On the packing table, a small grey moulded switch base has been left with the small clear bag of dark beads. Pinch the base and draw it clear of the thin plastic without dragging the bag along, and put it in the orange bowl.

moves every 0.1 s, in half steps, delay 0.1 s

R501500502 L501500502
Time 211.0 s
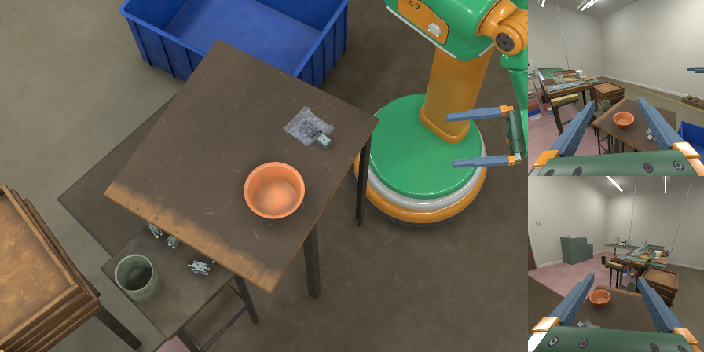C566 R474829515472507404404502528080e507873575 L555834420400507497496491600080e612874445

L492512506498504496500
L476530515496510491500
L460552527493516485500
L448570535491522480500
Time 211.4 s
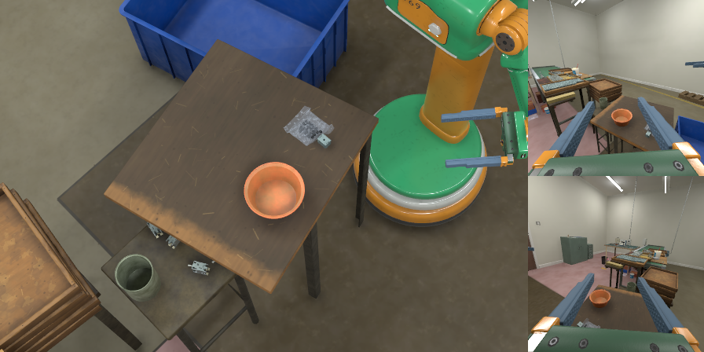C566 R474829515472507404404502528080e507873575 L552838422401512502501493600080e611875446

L439582541489526476500
L438586543488528475496
R502500499 L437588546486530474500
L441588544486528474488
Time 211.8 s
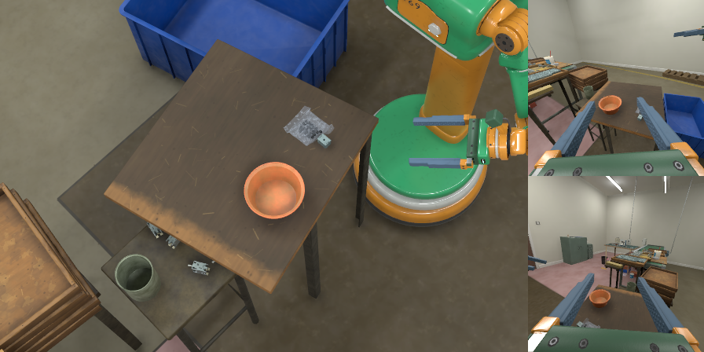C566 R474829515472507404404502528080e507873575 L539855431406528519519499598076e608878448

L441588544488528475500e472506497
L442588546488528475490e465506496
L444588545487526475500e462502493
L444588545486526474489e457502493
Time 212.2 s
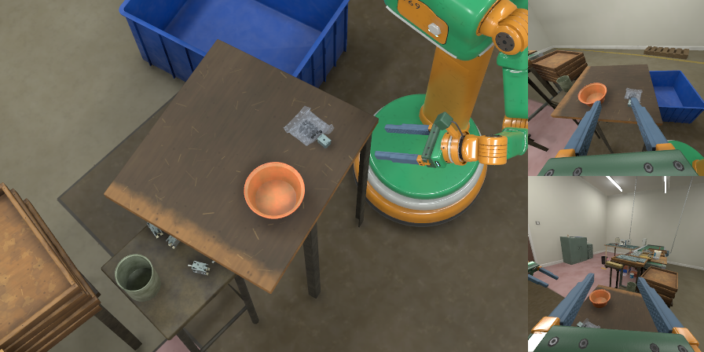C566 R474829514472507404404502528080e507873575 L526874441418547534540503592055e602879448

L446588546486526474500e451500494
L446588546485526476500e444498497
L446588546485526476500
L449586547485526476500
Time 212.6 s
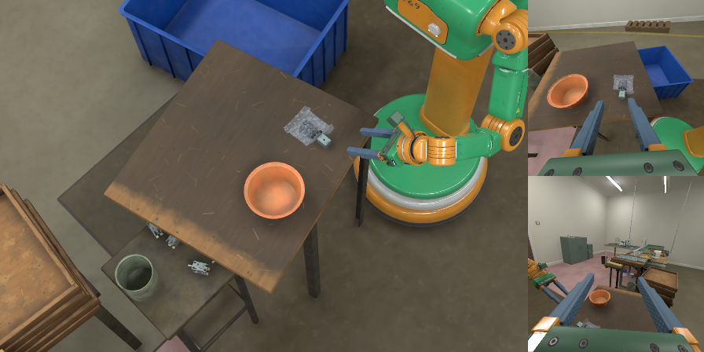C566 R474829514472507404404502528080e507873575 L514893451436564543558503582044e592880447

L455576540486522478500
L464560532488518483497
L480538520493510490497
L494516507496504495497
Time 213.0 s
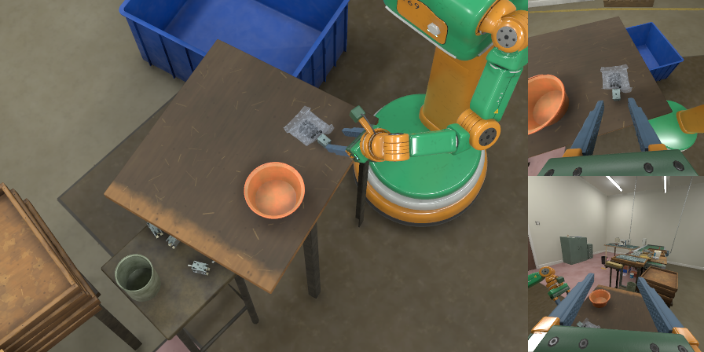C566 R473829515472507404404502528080e507873575 L504907459453576546570500571041e579878448

hold
L502498499
hold
hold
L496516506
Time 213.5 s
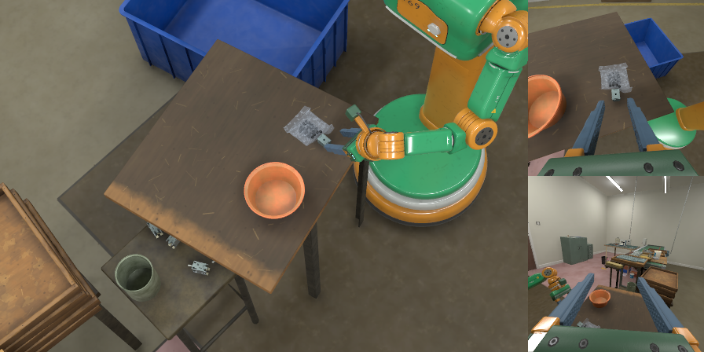C566 R474829515472507404404502528080e507873575 L504908460455577545571500571041e578878448

L488532512
L483542516
L483542516
L487538515
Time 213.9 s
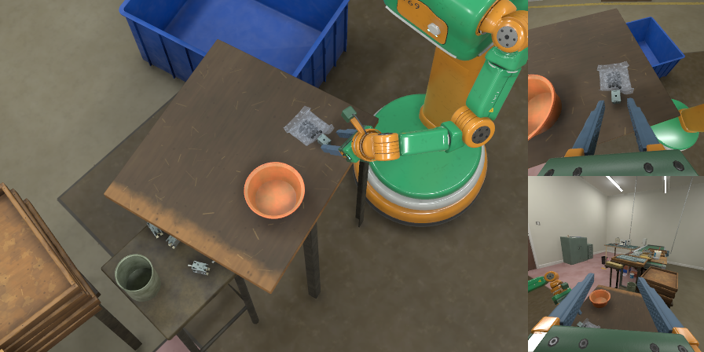C566 R474829515472507404404502528080e507873575 L501914462455577545571500571041e576878450

L492528512501500502493
L497518508
L498512505500500500500
L499506503
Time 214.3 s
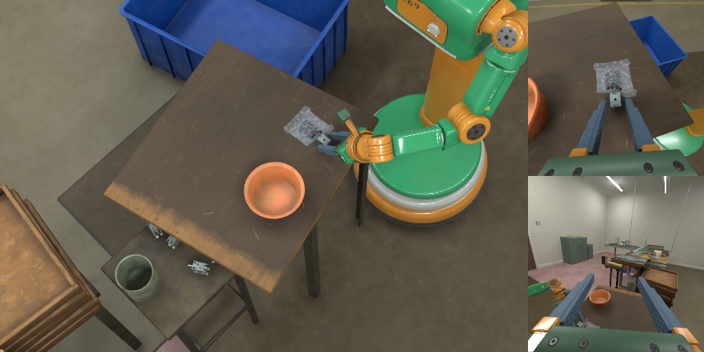C566 R473829515472507404404502528080e507873575 L499920465454576546571500571034e575879453

L500502500
hold
L502500499500500500483
hold
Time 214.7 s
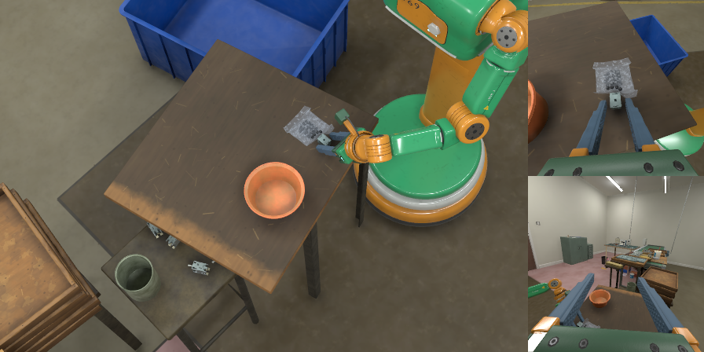C566 R473829515472507404404502528080e507873575 L499921465455576546571500571034e575879453

hold
L503498501500500500493
hold
hold
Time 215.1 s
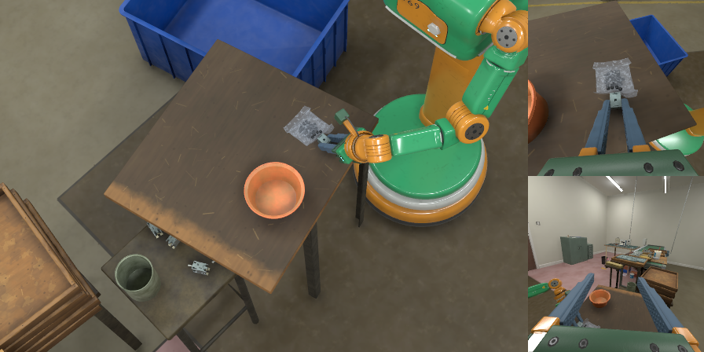C566 R473829515472507404404502528080e507873575 L499921465455577546571500570020e574879453

L502500499
hold
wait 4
L504500500
hold
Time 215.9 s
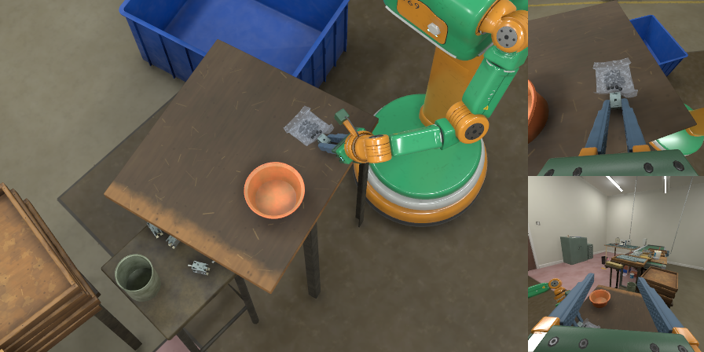C566 R473829515472507404404502528080e507873575 L499921465455577546571500570020e574879453

hold
hold
hold
L506496495e502504505
L514494487
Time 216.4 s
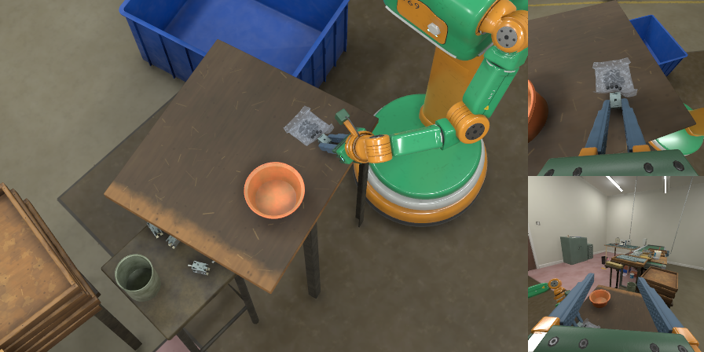C566 R473829515472507404404502528080e507873575 L499921465455577546571500570020e575879453

L520492482
L523488478
L520468482
L514446487
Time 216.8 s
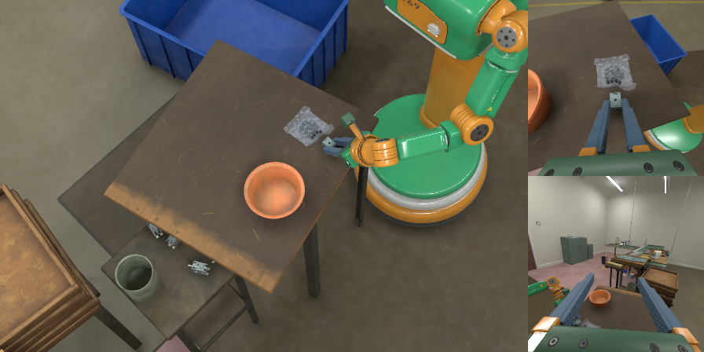C566 R474829515472507404404502528080e507873575 L502920461455577546571500571020e577880452

L506442495500500500500
L503450501501500502500
L501470502
hold
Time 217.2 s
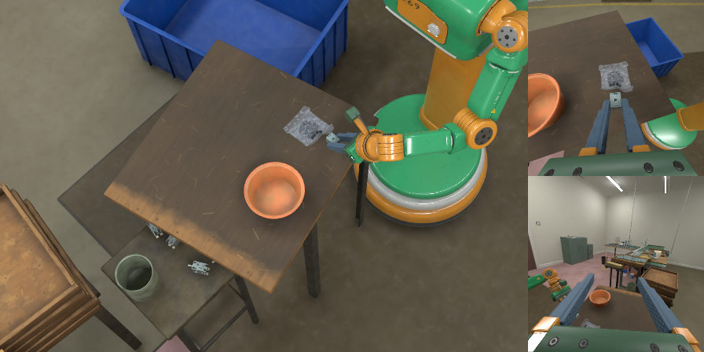C566 R473829515472507404404502528080e507873575 L504909460454577545571500571020e578878448

hold
hold
L492490493500492500500
L482480484500482500500
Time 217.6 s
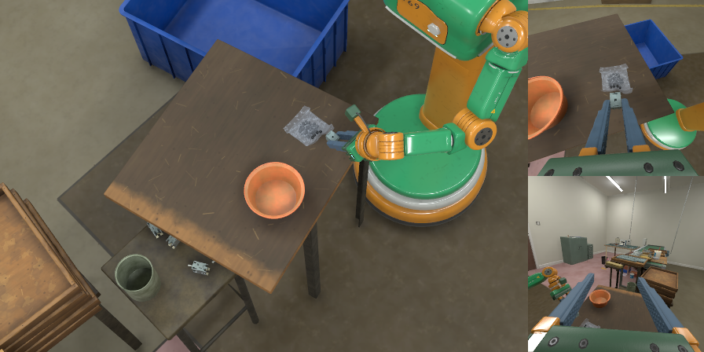C566 R473829515472507404404502528080e507873575 L504907459454576546571500571020e577877448

L468474473500472500500
L457474464500466500500
L450478459500464500500e469488505
L448482458499462503500
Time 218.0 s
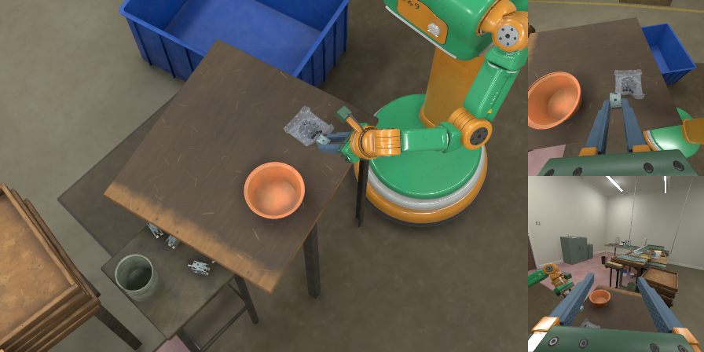C566 R474829515472507404404502528080e507873575 L497903454448577537557499582020e574875447

L447488456499462503500
L446494454498462501500
L446500454498462501500
L446502454498460501500
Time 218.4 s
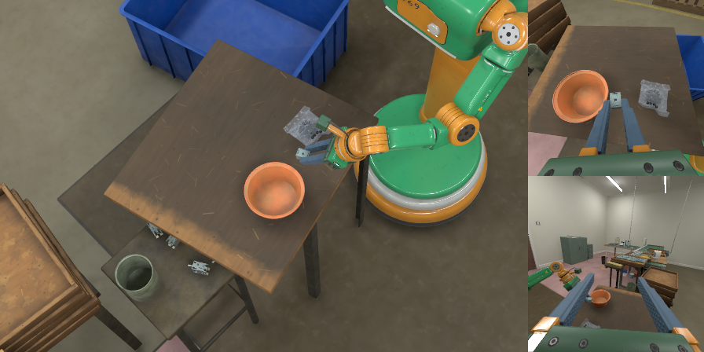C566 R473829515472507404404502528080e507873575 L487900446440577524536499593020e567872448

L449504455498460501500
L450508457498460501500
L455522459498462501500e469468505
L461536463498462501500e471468504
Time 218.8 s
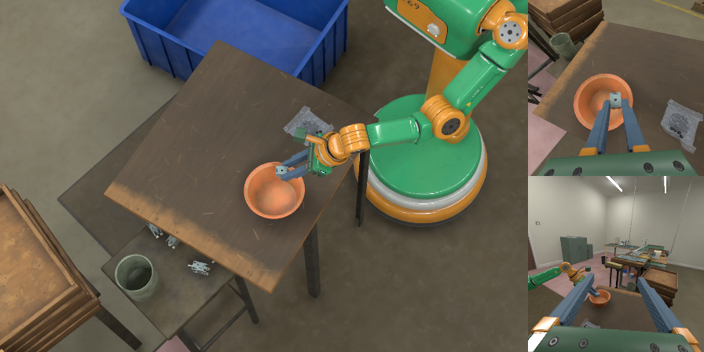C566 R473829515472507404404502528080e507873575 L473901436436577504506499600020e559866450

L475548470498462501500e476478511
L486558480498464501500e478486519
L495558489499476503500e479486521
L501554497e479484521
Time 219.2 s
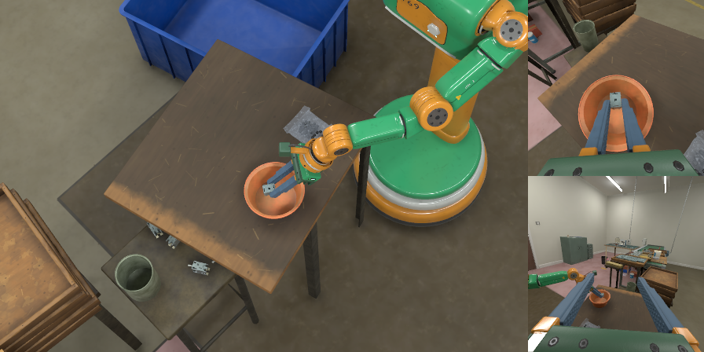C566 R473829515472507404404502528080e507873575 L467911430438577486479500598020e553861453

L504540500500496500500
L506526499
L506510499
hold
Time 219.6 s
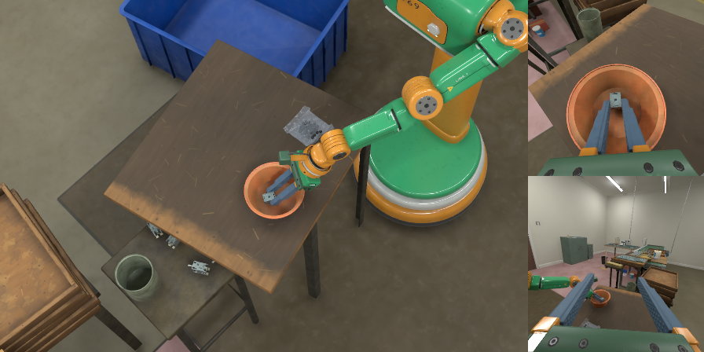C566 R473829515472507404404502528080e507873575 L466920429438576483474500596020e549857457

hold
hold
L503500501500500500515
hold
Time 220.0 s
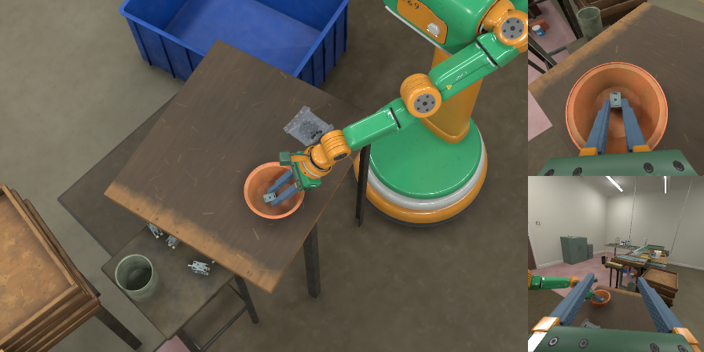C566 R474829515472507404404502528080e507873575 L466920429438577483474500596022e548857457

hold
L504498500
L503486497e514512487
L505470498e531526466
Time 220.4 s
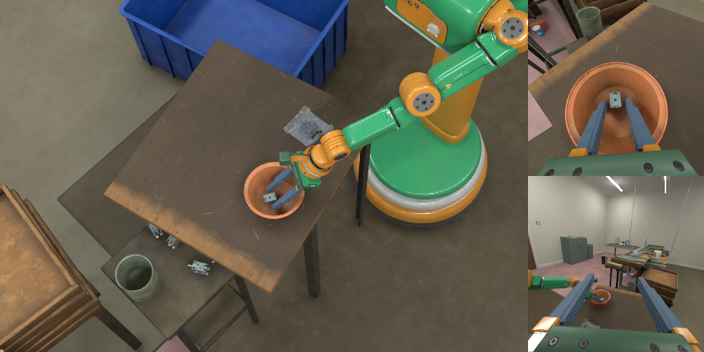C566 R473829515472507404404502528080e507873575 L466920429438577483474500596035e548856458

L512452503e543526454
L519434509
L528416509500500500540
L540408510500500500540
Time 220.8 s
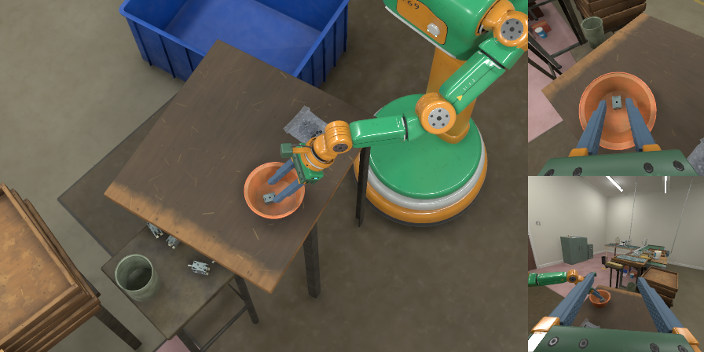C566 R474829514472507404404502528080e507873575 L469909430438577483474500596035e555861449

L544414511501500502540
L539430509501500502519
L527456505
L512480501
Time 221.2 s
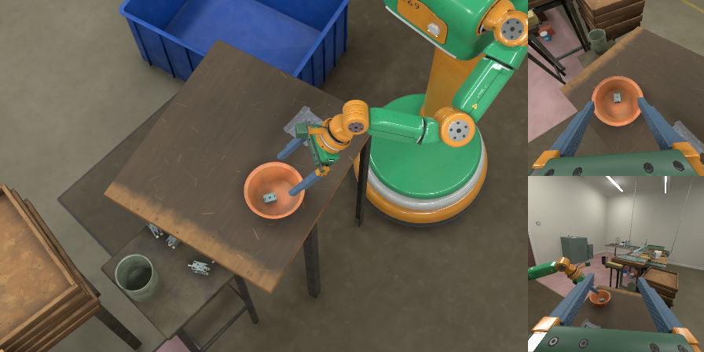C566 R474829515472507404404502528080e507873575 L477893432438576483473500596080e563861441

hold
hold
L503498501
hold
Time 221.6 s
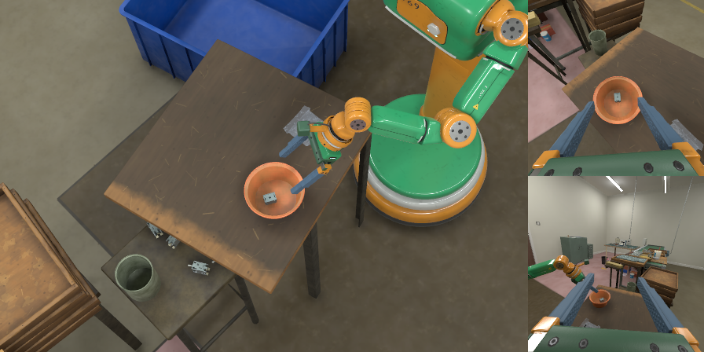C566 R473829515472507404404502528080e507873575 L477892432438577483473500596080e564860440

hold
hold
hold
hold
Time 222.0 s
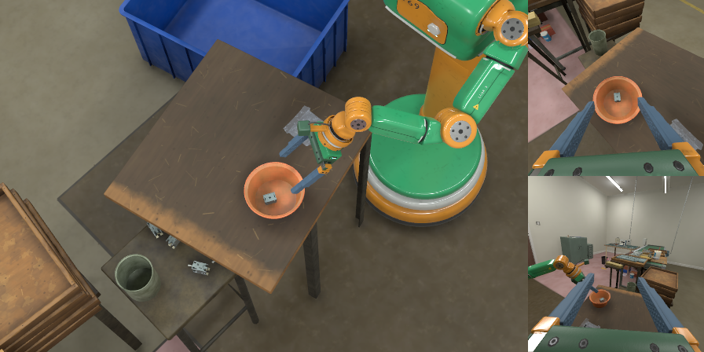C566 R473829515472507404404502528080e507873575 L478892432438577483473500596080e564860440

hold
hold
hold
hold
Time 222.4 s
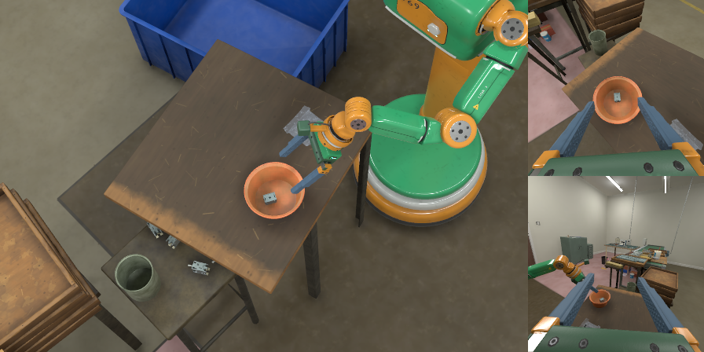C566 R473829515472507404404502528080e507873575 L478892432438577483474500596080e564860440

hold
hold
hold
hold
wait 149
done
